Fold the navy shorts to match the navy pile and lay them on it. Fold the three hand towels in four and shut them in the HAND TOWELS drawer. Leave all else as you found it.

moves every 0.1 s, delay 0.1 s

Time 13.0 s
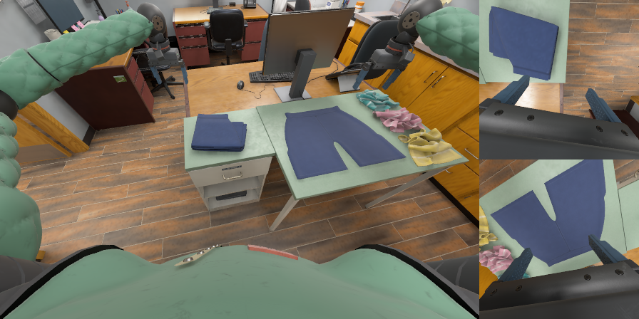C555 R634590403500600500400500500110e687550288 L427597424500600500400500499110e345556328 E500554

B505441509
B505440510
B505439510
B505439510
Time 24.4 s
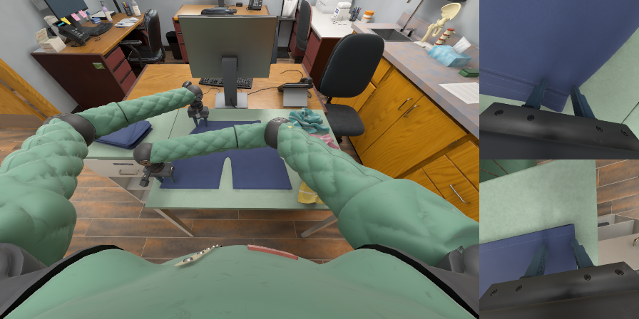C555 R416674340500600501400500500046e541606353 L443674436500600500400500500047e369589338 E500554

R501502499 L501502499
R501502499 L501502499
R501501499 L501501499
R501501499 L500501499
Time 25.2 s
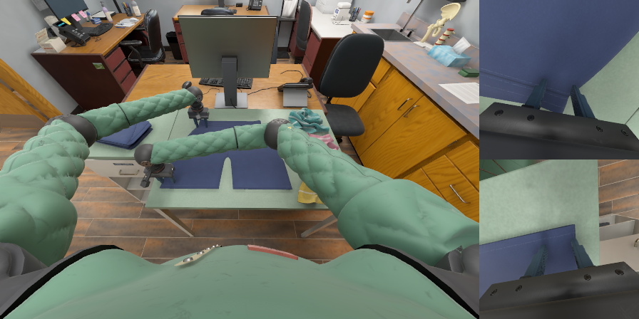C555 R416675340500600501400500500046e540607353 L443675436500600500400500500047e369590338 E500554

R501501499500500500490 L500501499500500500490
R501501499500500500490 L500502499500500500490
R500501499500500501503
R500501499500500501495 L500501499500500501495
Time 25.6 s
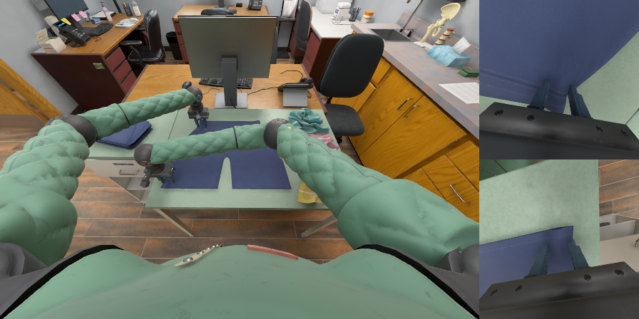C555 R416675340500600501400500500036e540607353 L443675437500600500400500500037e369590338 E500554

R501501499500500500490
R501501499500500500490
R501501499500500501503
R501501499500500501495 L500501498500500500492
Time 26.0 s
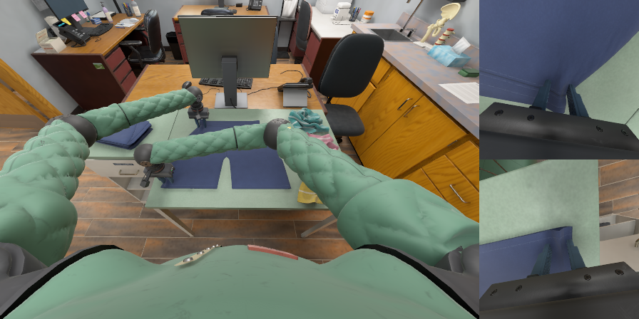C555 R416675340500600501400500500030e540607353 L443675437500600500400500500032e369590338 E500554

hold
hold
hold
R501501499500500500492 L500501499500500501493
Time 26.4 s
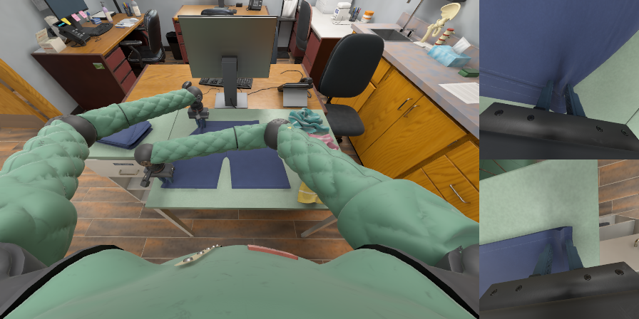C555 R416675340500600501400500500026e540607353 L443675436500600500400500500025e369590338 E500554

hold
R501501499500500500493 L501502499500500500493
hold
R501501498500500500495 L500501499500500500495
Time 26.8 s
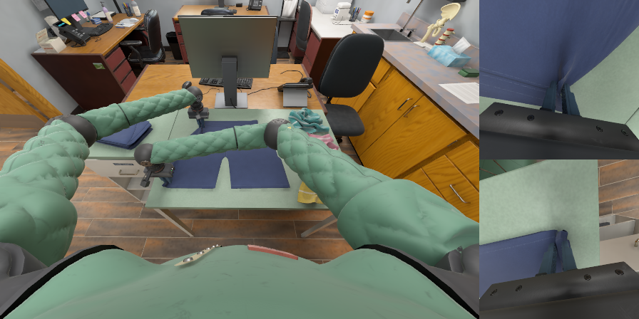C555 R416675341500600501400500500012e540607354 L443675437500600500400500500012e369590338 E500554

hold
R501501499
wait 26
R501502499
hold
R501501498
hold
hold
hold
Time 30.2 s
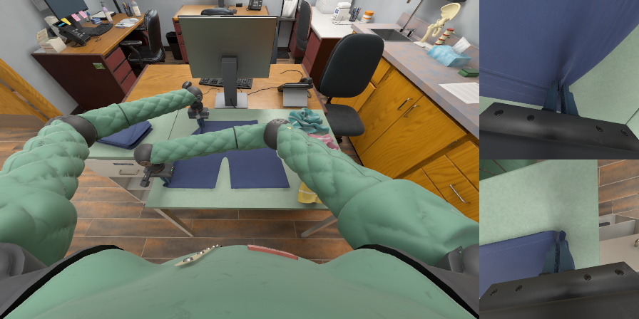C555 R416675340500600501400500500005e540607353 L443675436500600500400500500009e369590338 E500554

L500501499500500501500
R501501499
hold
hold
hold
hold
hold
L500502499
hold
L500501499
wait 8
L500502499
hold
L500501499
hold
hold
R501495499 L500497499
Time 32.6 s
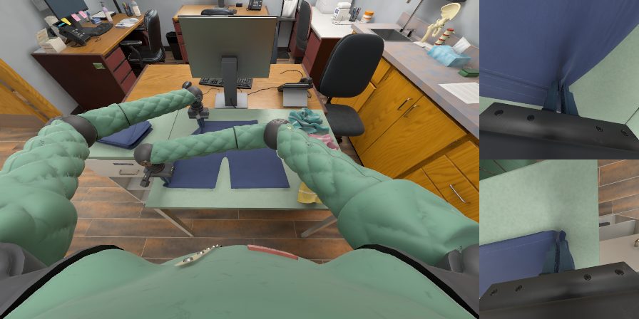C555 R416675340500600501400500500005e540607353 L443675436500600500400500500009e369590338 E500554

R502488499 L501493498
R503479499499500501495 L502487498
R505472499 L503482498
R507467499 L504479498
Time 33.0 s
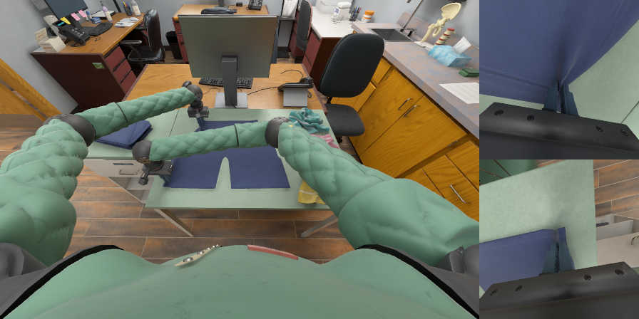C555 R417670340500600500400500500004e541605354 L444672436500600500400500500008e369589337 E500554

R508466498e505485507 L505479498
R510467499500500501500e509485508 L506479498500500502500
R513467500500500503500 L508479499500500503500
R516468500500500503500 L511480499500500503500
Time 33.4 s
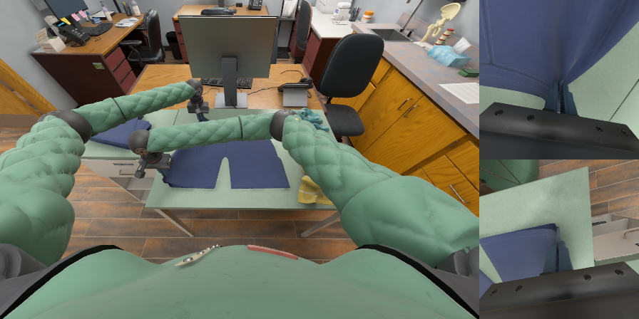C555 R420656340498600500400498500002e545599357 L446664435498600500400498500007e368586338 E500554

R518469499500500503500 L512480500500500503500
R520470498500500503500 L512481499500500503500
R521471498500500503500 L512482499500500504500e515493512
R522474499500500503500 L513483499500500504500e515491512
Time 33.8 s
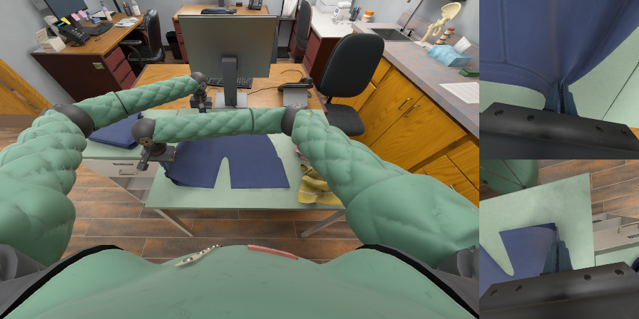C555 R427644340493600500400493501002e553595360 L450657435494600500400494500007e370583341 E500554

R523475499500500504500 L515484499500500504500
R525476499499500504500 L515485499500500504500
R527477499499500504500e531493502 L516485499500500504500
R528479499500499504500 L518486499500500504500
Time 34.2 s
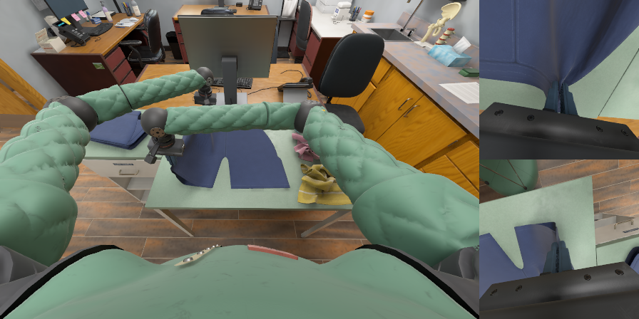C555 R437634340488599500401488501002e565593361 L455651436488599500401488500007e374579345 E500554

R528481498500499503500 L518488498500500504500
R529482498500500503500 L517488499500500504500
R529483499500500504500 L517489499500500504500
R530486499500500504500 L518491499500500504500
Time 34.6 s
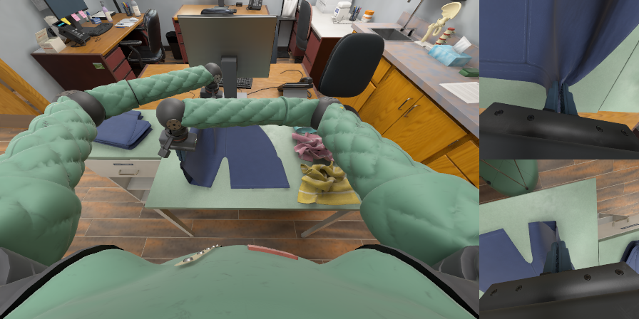C555 R448626340483599500401483500002e578590361 L462646435483598500402483500007e379577349 E500554

R531487499500500504500 L519492498500500503500
R529488498500500503500 L518492499500500503500
R525490498500500502500 L515493499500500503500
R520493499500500502500 L513495499
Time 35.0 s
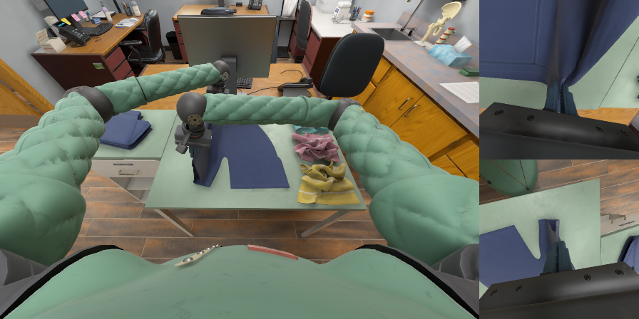C555 R460621340478597500403478500002e592589359 L469644435478598499402478500007e385576352 E500554

R514496499 L508496499500500502500
R507497498500500501500
R503498499
hold
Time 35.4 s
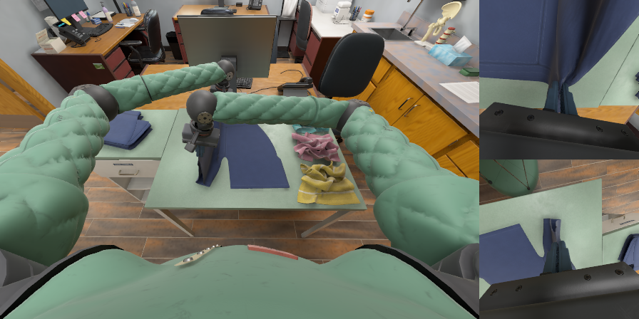C555 R465620340476597500403476500002e599589357 L471643435476597499403476500007e389575354 E500554

L501498499
hold
hold
hold
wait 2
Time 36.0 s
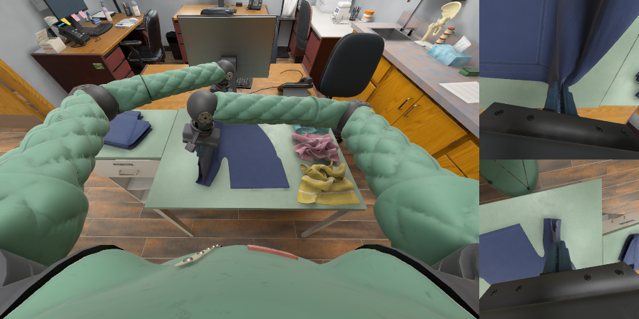C555 R465620340476597500403476500002e599589357 L472643435476597499403476501007e389575354 E500554

hold
R506494499500500501500 L504496499
R511488498 L508493498501500501500e512496506
R519482498500500502500e522491496 L513491498501500502500e517496507
R524478498500500503500 L516489498501500503500e521498509
R528479499500500503500 L518490499500500503500e523499509
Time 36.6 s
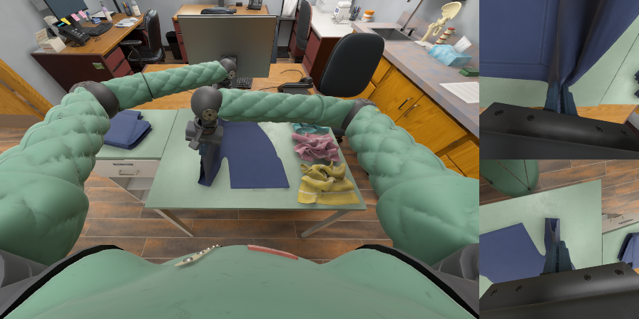C555 R469616340475597500403475500002e604587356 L475641435475597500403475500007e391573355 E500554

R530482498500500503500 L520490499500500503500
R530486498500500503500 L519493499500500503500
R530491498500500503500 L519495499501500503500
R532496498500500503500 L519497498501500503500
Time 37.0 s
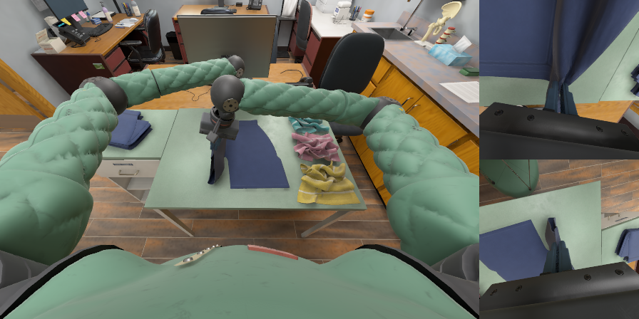C555 R480609340470595500405470500002e618584352 L482638435471596500404471500007e397572358 E500554

R533500499499500503500 L520499498500500504500
R533502499500500504500 L521501498500500504500
R534504499500500504500 L521501499500500504500
R534506498500500504500 L519502499500500504500
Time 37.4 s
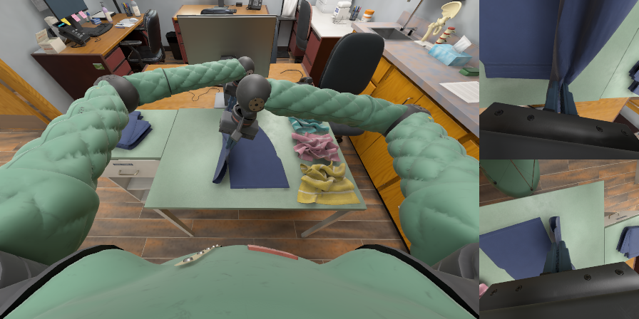C555 R494609340466594500406466500002e635585342 L490638435466594500406466500007e406572361 E500554

R533506499500500504500 L519503499500500503500e530501506
R531508498500500503500 L517504499501500503500
R529510498500500503500e537500465 L517504499501500504500
R527514498500500503500e534500465 L516506499500500504500
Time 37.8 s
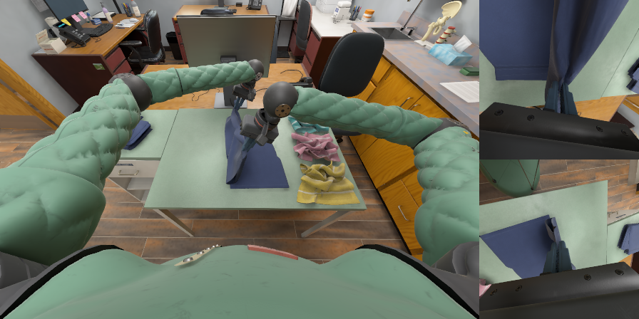C555 R508612340460592500408460500002e651586328 L498640435461592501408461500007e415571363 E500554

R527517499500500503500 L516508499500500503500
R527520499500500504500 L515510499500500503500
R526521499500500504500 L515510498500500503500
R525522499500500503500 L515510498501500503500
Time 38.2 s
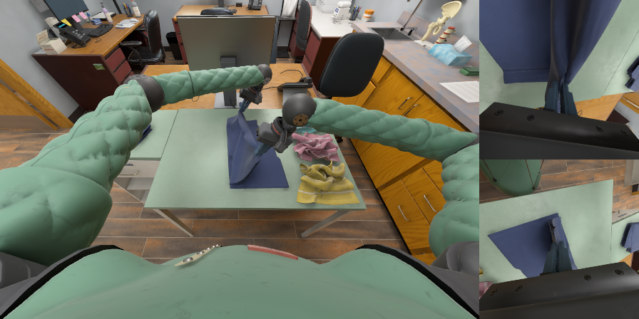C555 R520620340456590500410456500002e665587313 L505644435456590500410456500007e425573365 E500554

R523522499500500503500 L513510499501500504500
R522523499500500503500 L512511500500500504500
R521524498500500504500 L512511499500500503500
R520526498500500504500 L512512499500500503500
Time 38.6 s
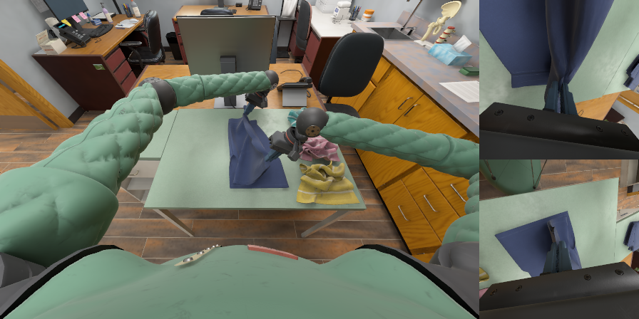C555 R530630340451587500413451500002e674587298 L511649436451587500413451500007e434576365 E500554

R519526498500500504500 L511513499501500504500
R518528499500500503500 L510513498501501504500
R516528499500500503500 L508513499500501503500
R513529499500500503500 L507513499500500503500
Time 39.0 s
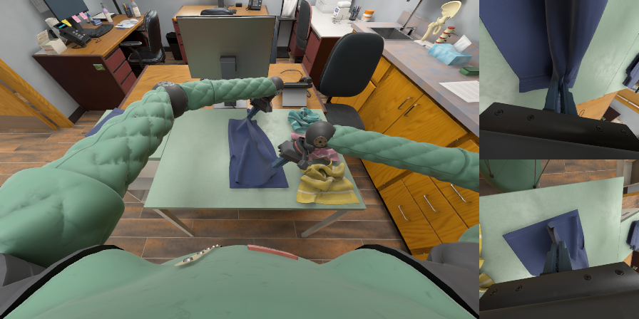C555 R538641340447584499416447500002e680586286 L515655436446584501416446500007e442579365 E500554

R513529499501501504500e506500485 L506513499e529507497
R510526499501500504500 L505511499500500502500
R509523499500500503500 L503509499500500502500
R505518498 L503507498500500502500
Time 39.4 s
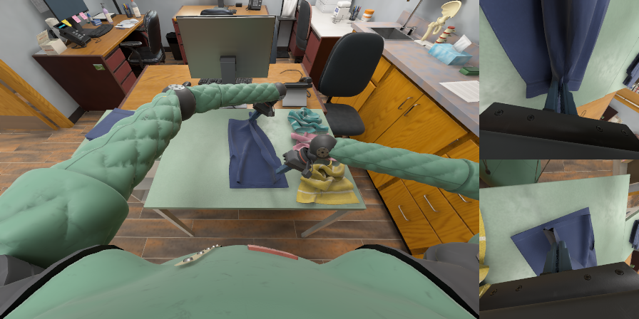C555 R544654340442581500419442500002e683586279 L518661436443582500418443500007e449581364 E500554

R503513498500500501500 L500505499
R500506499 L499502499
R499501499
hold
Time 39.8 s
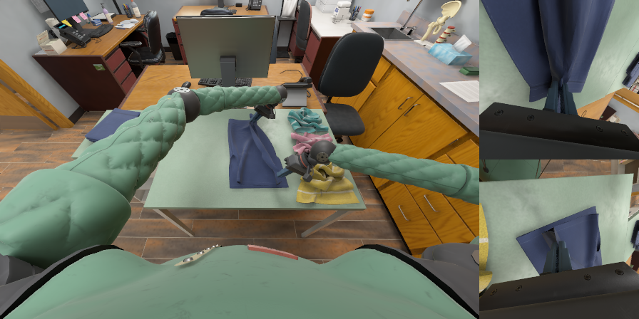C555 R546660340440580500420440500002e684588277 L519663436442581500419442500007e452583364 E500554

hold
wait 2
R497499499 L498498499
hold
hold
